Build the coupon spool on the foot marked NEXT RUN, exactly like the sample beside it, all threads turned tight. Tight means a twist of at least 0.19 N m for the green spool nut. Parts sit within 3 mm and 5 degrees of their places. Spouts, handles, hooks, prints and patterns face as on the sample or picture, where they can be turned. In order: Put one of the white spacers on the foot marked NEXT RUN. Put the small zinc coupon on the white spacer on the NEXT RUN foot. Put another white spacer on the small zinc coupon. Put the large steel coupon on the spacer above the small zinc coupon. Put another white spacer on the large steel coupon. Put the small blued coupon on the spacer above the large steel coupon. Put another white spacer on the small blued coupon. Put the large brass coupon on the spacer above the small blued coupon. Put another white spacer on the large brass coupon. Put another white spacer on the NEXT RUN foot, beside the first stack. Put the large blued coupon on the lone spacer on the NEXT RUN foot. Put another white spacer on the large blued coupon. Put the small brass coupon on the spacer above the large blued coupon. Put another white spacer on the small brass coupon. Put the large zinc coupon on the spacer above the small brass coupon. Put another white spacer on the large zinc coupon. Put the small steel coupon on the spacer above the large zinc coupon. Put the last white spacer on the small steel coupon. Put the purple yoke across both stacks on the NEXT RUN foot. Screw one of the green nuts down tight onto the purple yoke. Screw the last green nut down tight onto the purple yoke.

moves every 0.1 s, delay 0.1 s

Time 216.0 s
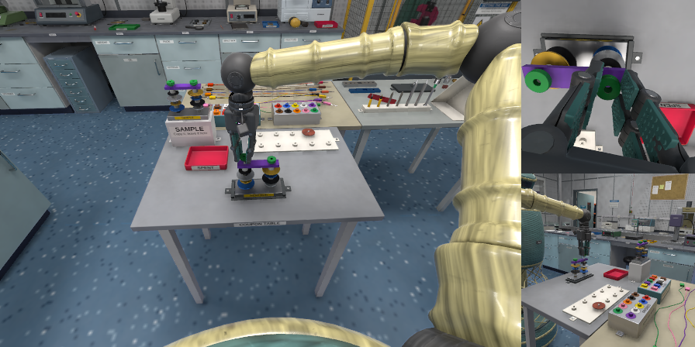C543 R491609388500600500402500521022e606531360

hold
hold
R499500499
R499502500
R500504500
R500504500
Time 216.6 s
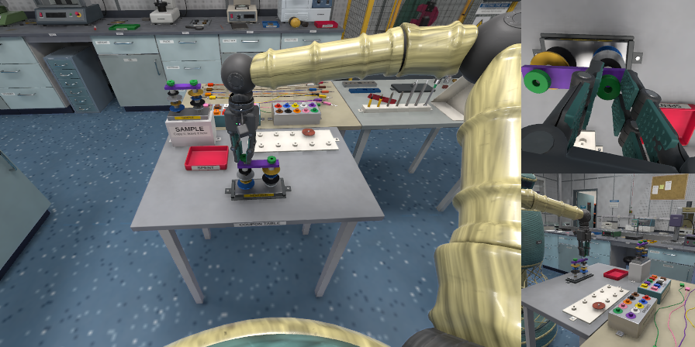C543 R491609388500600500402500521022e606531360

R500504499
R500505499
R500505500
R500500500
hold
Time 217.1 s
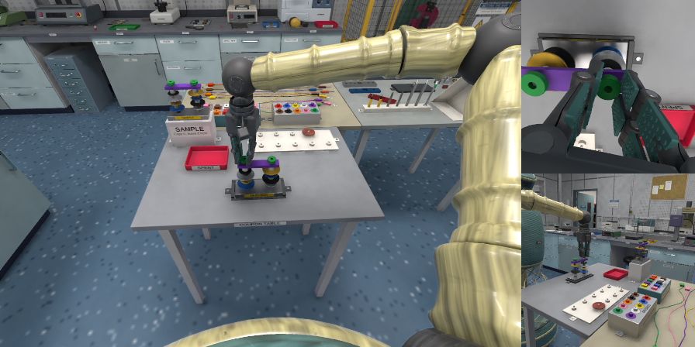C543 R491611388500600500402500521022e606531360

hold
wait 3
R500500499500521500506
R500500499500542500500e497489497
R500500499500550500500
R500500499500552500500e496488496
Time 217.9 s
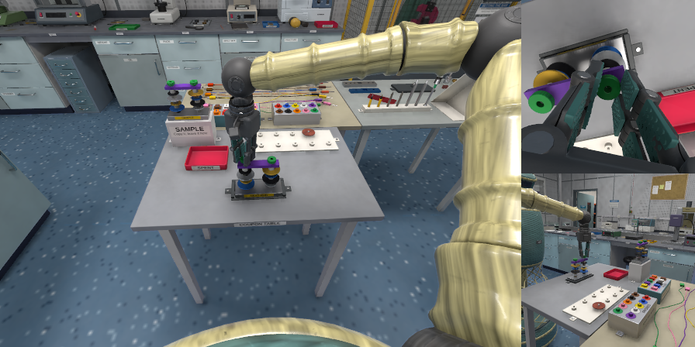C543 R491611388500600500418500557023e605529359

R500500499500552500500
R500500499500551501500e496487495
R500500499500551501500
R500500499500552500500e495485495
R500500499500552500500
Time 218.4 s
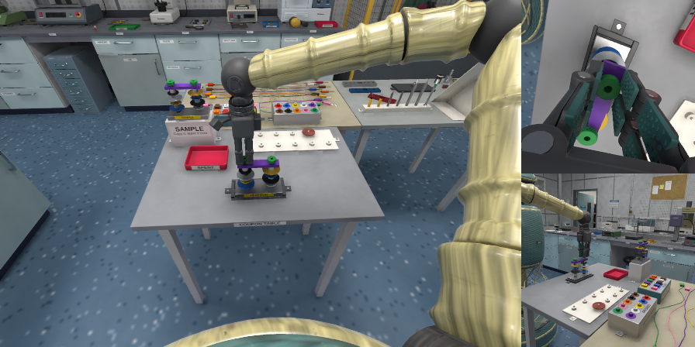C543 R491611388500600500499500600023e602521357

R500500499499551500500e495484494
R500500499499551500500e494485494
R500500499500551500500
R500500498499552501500e492483493
R500500498499552501500e493484493
